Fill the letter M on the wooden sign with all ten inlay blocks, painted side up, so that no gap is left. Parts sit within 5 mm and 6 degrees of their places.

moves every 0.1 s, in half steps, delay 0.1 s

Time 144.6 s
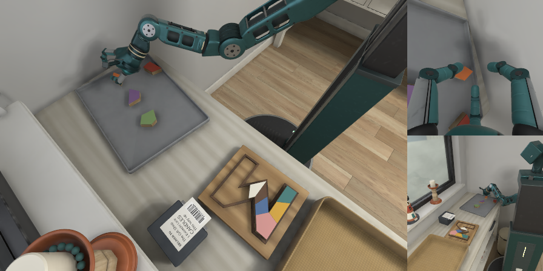C562 R415649402427561531505460591054t500466652i531518652m468518652e523619402

R498506504499504502500t500502500i496498500m503498500
Rt500497501i501501501m499500501
hold
R500500500
hold
hold
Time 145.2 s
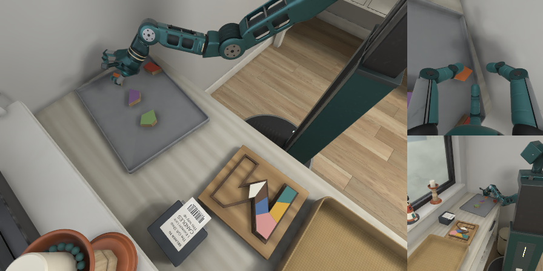C562 R414650403427560533508460591051t500466652i529517652m471517652e523619402

R494520504500502500500
R486538507
R483542508
R489532506
R495522502
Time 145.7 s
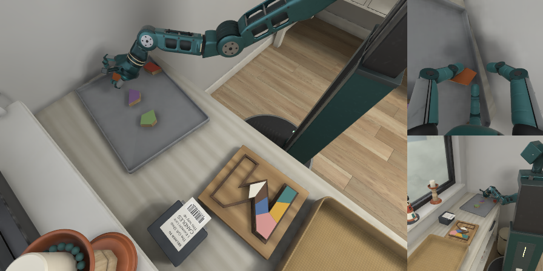C562 R411657404428560534509460591052t500466652i529517652m471517652e521617402

R500514500
R500506500
hold
hold
hold
Rt500504500m502499501
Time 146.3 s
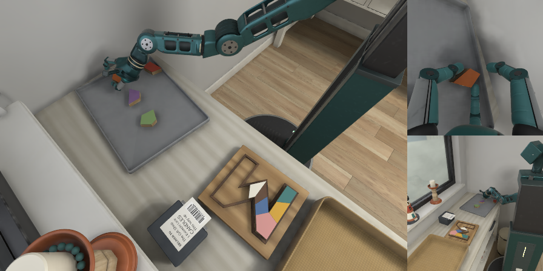C562 R411660404427560534509460591052t500466652i529517652m471517652e520616402

hold
Rt500504500
Rt500504500m503498500
Rm504498500
hold
Rm504498499
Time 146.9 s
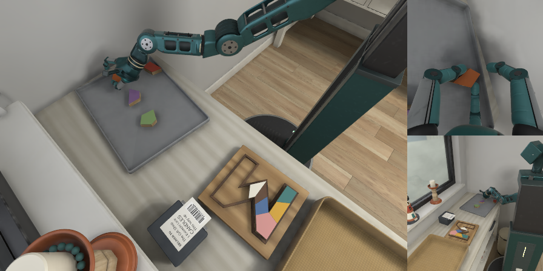C562 R411660404427560534509460591044t500472652i529517652m474515653e520616402

hold
Rt500501500m505497499
Rt500502500
hold
Rt500504499m505497498
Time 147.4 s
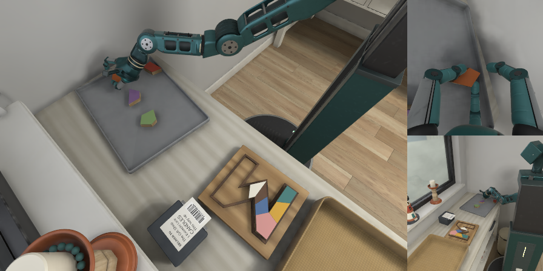C562 R411660404427560534509460591043t500472653i529517652m477513653e520616402

hold
R500494500t500505498
R500484500
R500468500
R503458499
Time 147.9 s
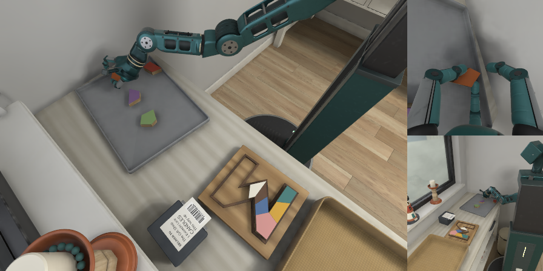C562 R411658404427560534509460591042t500473652i529517652m477513653e520616402

R518458491501502498500
R535466481501506498500
R562480476503512499500
R583490474503518499500
R597498477500520500500
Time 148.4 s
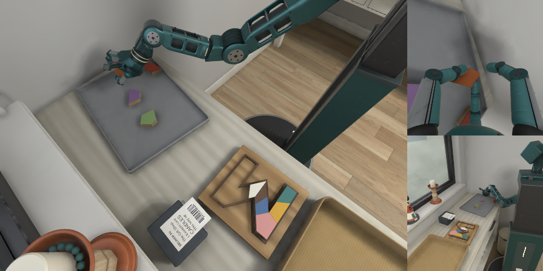C562 R421649401430561538514459590042t500473652i529517652m477513653e525622400

R598502484499522502500
R599510491499522502500
R595514496496522503500
R569520499497516501500
R542522500499510502500
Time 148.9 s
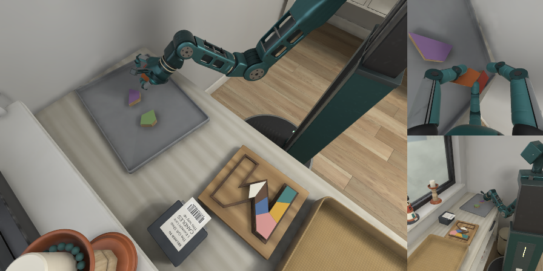C562 R446651398437560549531461587042t500473652i529517652m477513653e544638395

R518514500
R504506500
hold
hold
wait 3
R500502500
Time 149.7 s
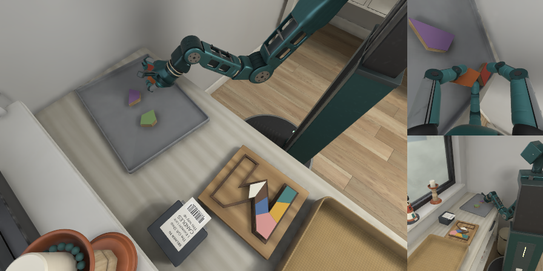C562 R450653398438560551534462586042t500473652i529517652m477513653e549641395

R500508500501502498500
R499512502
R499510502501502498500
R500510500
R500512500
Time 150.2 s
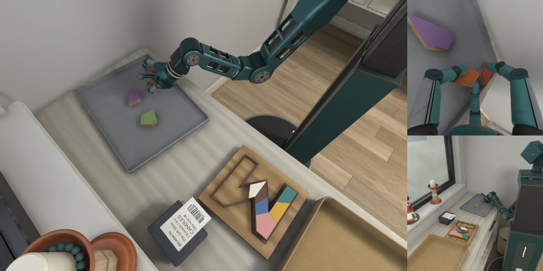C562 R449655398440560552534461585042t500473652i529517652m477513653e549641395

R500514500
R502512501
R500510500
R500510500
R500510500
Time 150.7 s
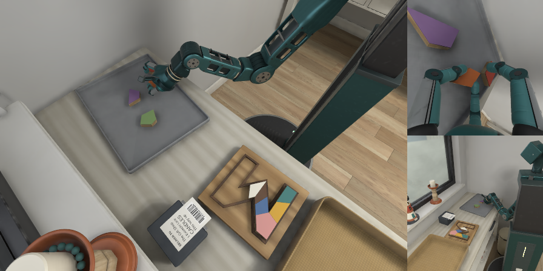C562 R449659398440560552534461585042t500473652i529517652m477513653e550641395

R500508500
R500504500
hold
hold
Rt500496499m498501499
Rt500497499
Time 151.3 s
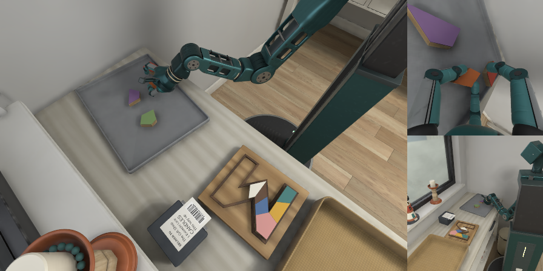C562 R449660398440560552534461585042t500473652i529517652m477513653e551641395

Rm498501499
Rt500495500m497502500
Rt500495501m496502501
R500500500m496502501
Rm496502501
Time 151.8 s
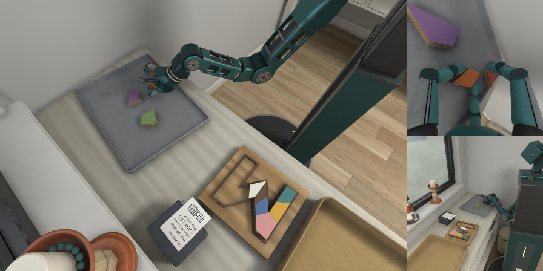C562 R450660398440560552534461585049t500467652i529517652m474515652e551642395

hold
Rm498501500
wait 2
R500492500t500497500i503501500m498501499
R500482500m498501500
R500468500t500498500
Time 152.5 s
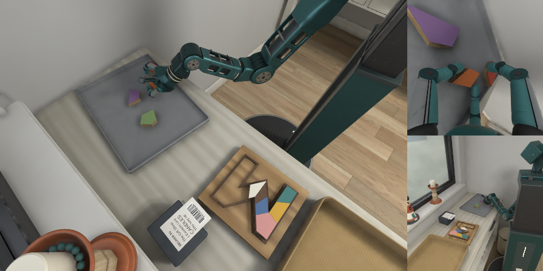C562 R449659398440560552534461585055t500464652i531518653m469518652e551641395

R500458500497500501500
R499456502483494508500
R502462505467488518500
R504472506453484520500
R504480506443482518500
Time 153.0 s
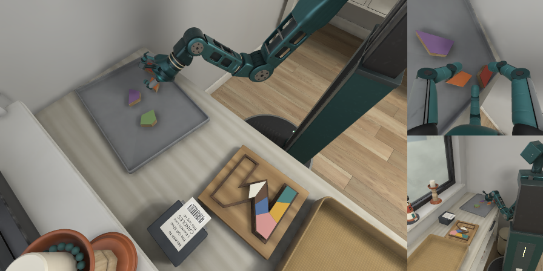C562 R449649398432563538531478592058t500463652i532519653m468519653e550642398

R502486505439482512500
R500490504438482504500
R498492504435482494500
R500492504430480485500
R500496504431480472500
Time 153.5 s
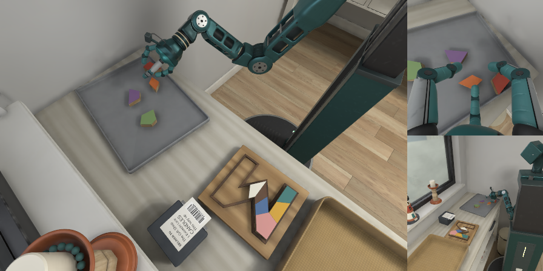C562 R450646398428568489517533593058t500463652i532519653m468519653e553643409

R497498505436482462500
R496504503442482449500
R496512503451484444500
R497518501468488454500
R498520499485492471500
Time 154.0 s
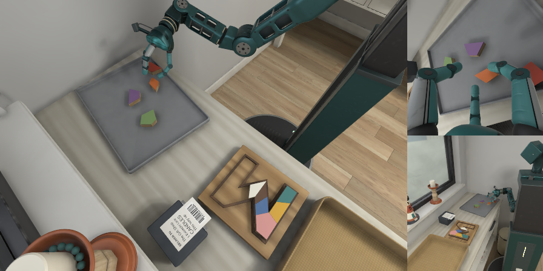C562 R450648398462572442527568568058t500463652i532519653m468519653e539633421

R501514498495496487500
hold
hold
hold
hold
hold
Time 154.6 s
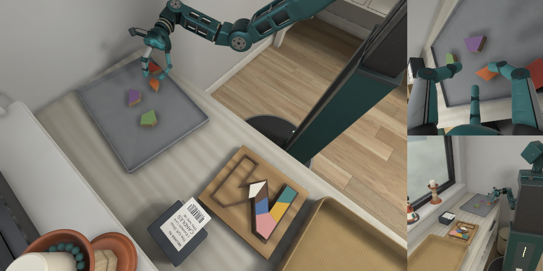C562 R450650397470573439532568566058t500463652i532519653m468519653e535628423

hold
R497520496
R494540493500498500500
R493542490
R494532493
R498524495
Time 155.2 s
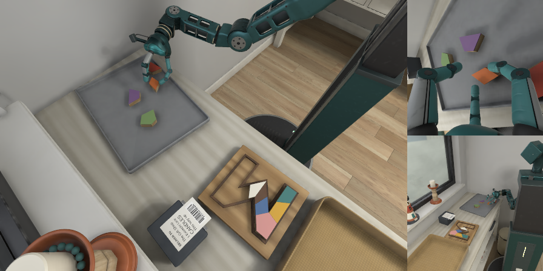C562 R449656396471573438531568566058t500463652i532519653m468519653e534628422

R499516497
hold
hold
hold
Ri497498500m503498500
hold
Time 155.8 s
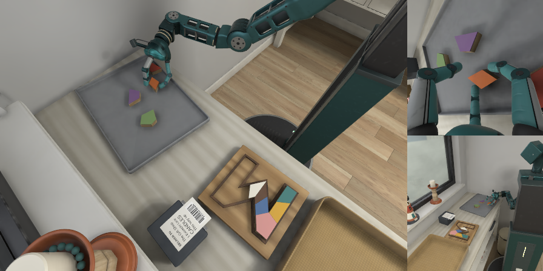C562 R449660395471573438531568566058t500463652i532519653m468519653e534628422

Rm503498500
Ri497498500m504498500
Ri497498500
Ri497498500m504498500
Ri497498500m504498500
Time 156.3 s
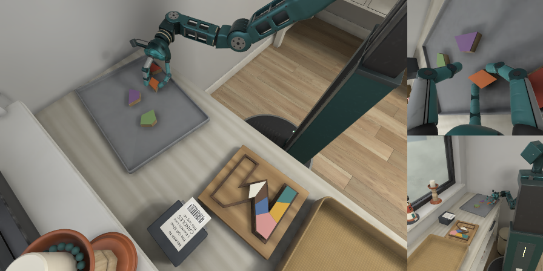C562 R449660395471573438531568566051t500463652i528516652m472516653e534628422

Ri497498500
Rm504497499
Ri496498500m505497498
Rm506497498
Ri495497499
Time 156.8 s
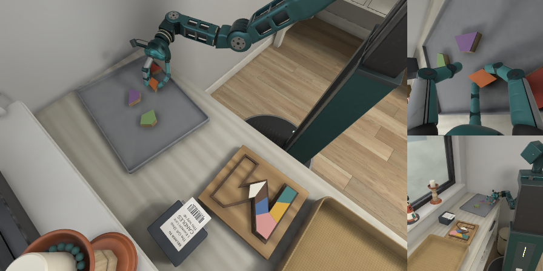C562 R449660395471573438531568566048t500463652i526515653m475514653e534628422

Ri494497498
R500492500m505497498
R500484500
R500470500
R502458496502498501500
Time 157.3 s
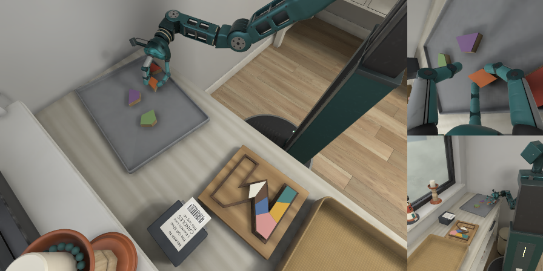C562 R449658395471573438531568566047t500463652i526515653m475514653e534628422

R503452479507486514500
R505452460514472531500
R510460441523458546500
R514472427529448556500
R517480422532444559500
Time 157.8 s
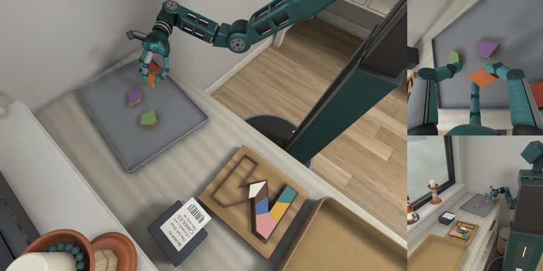C562 R450647388467573440505564576047t500463652i526515653m475514653e533627419

R518484423532444559500
R521488426532446559500
R525492428531448561500
R527492429532450564500
R528494429530452567500
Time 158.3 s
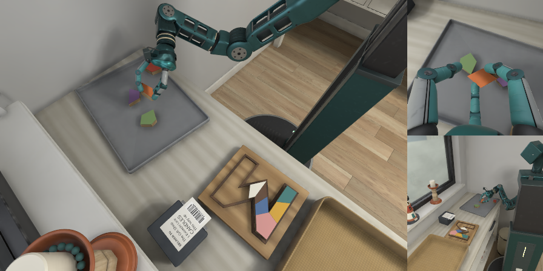C562 R455643368456570443439524576047t500463652i526515653m475514653e532628409

R529496432532456568500
R530498435532458568500
R530496435536462570500
R532498436539466569500
R537498435543470569500
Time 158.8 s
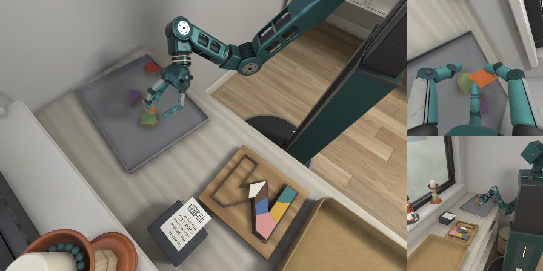C562 R462642350439554442420457543047t500463652i526515653m475514653e540635398

R538500438548472567500
R539500439555474563500
R539500441561478559500
R540500442566480553500
R540500443569480545500
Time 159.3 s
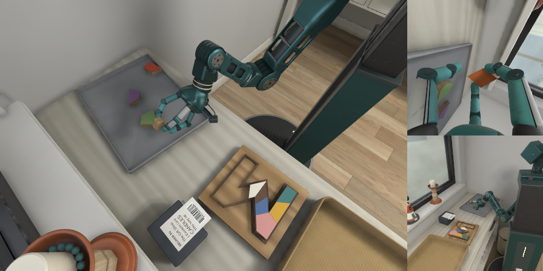C562 R472641334426540446456410493047t500463652i526515653m475514653e555642386

R541498446573478538500
R542498447575478533500
R544500448578476527500
R544500448580474522500
R546500449581472516500
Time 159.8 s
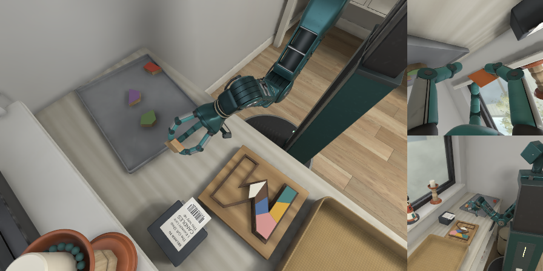C562 R483641319422546458495428431047t500463652i526515653m475514653e563640372

R547498451581468511500
R549500452579464506500
R551502453577460505500
R554502455575456504500
R556502455573452503500
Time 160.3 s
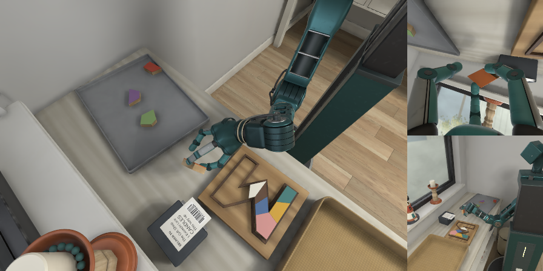C562 R496642306428564474528493404047t500463652i526515653m475514653e568634357

R558504456571450504500
R560506457570448506500
R561508458567446507500
R563508459566444509500
R566512462567444507500
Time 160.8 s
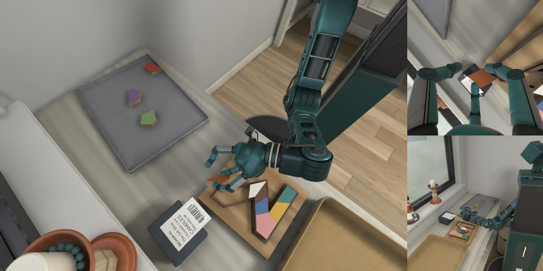C562 R512643295433573488564549441047t500463652i526515653m475514653e577632351

R562516467564446505500
R549518476548458505500
R532518484532472502500
R515510492515486500500
R505504498
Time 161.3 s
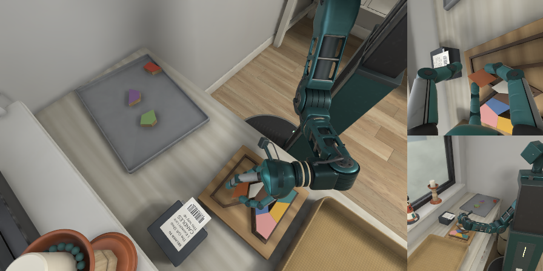C562 R526647287432573497573568500047t500463652i526515653m475514653e585634352

hold
hold
hold
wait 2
R500502500
R500504500496500498500
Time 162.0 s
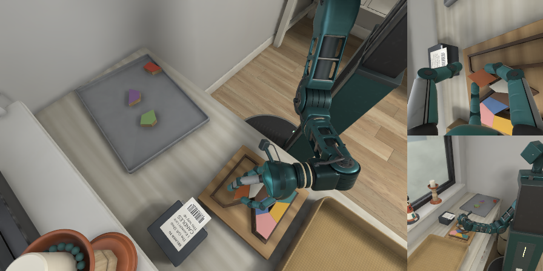C562 R527648287432574497573568503047t500463652i526515653m475514653e585635353

R500506500495500497500
R500510500
R500512500
R500512500
R500510500
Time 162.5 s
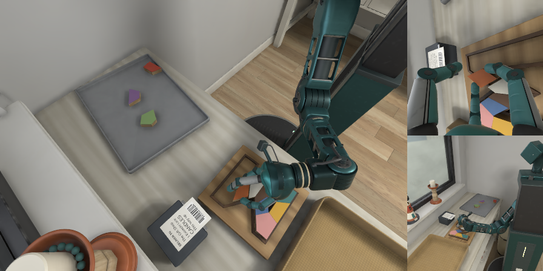C562 R527650287433574495574567501047t500463652i526515653m475514653e585635354

R503510499
R503510499
R503510499
R502510501
R500508500
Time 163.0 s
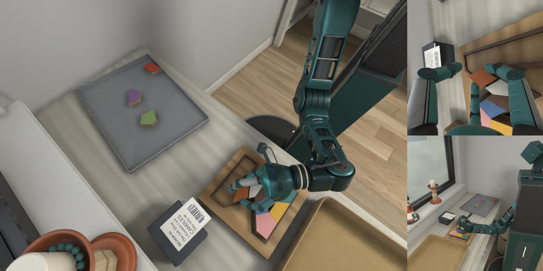C562 R527653287433574495574567501047t500463652i526515653m475514653e585636354

R500508500
hold
R500506500
hold
hold
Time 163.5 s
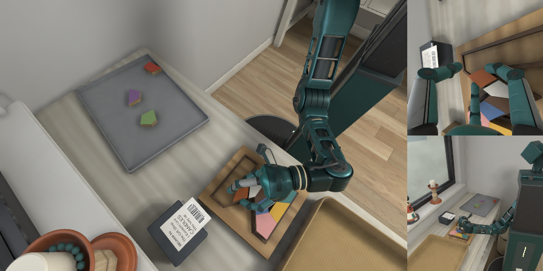C562 R527655287433574495574567501047t500463652i526515653m476514652e585636354

Ri499499499m500500499
Ri503502499m497502499
hold
Ri503502500m497502500
Ri504503500m496502500
